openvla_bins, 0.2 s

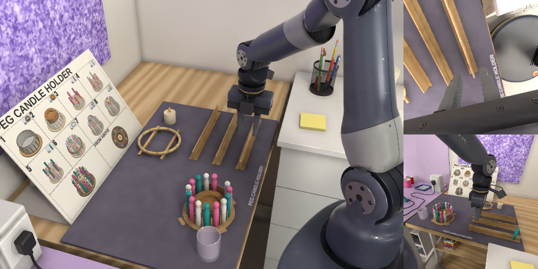R 126 -13 1088, 0 80 60, 94 21 -27, 30. Base. Camera 1567, -1 -80 -60

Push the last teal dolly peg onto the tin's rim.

139 107 158 127 127 126 69 128 128 128
